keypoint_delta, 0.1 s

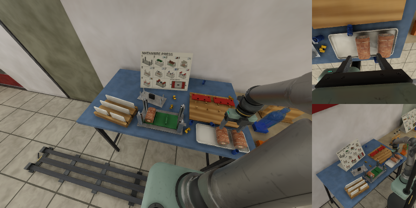R 400 515 265, -4 99 -15, 97 1 -23, 76. Base. Head 12 50. Camera 1449, 0 76 65, 100 0 0

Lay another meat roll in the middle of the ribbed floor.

R497509500502500500502500500 B500500500
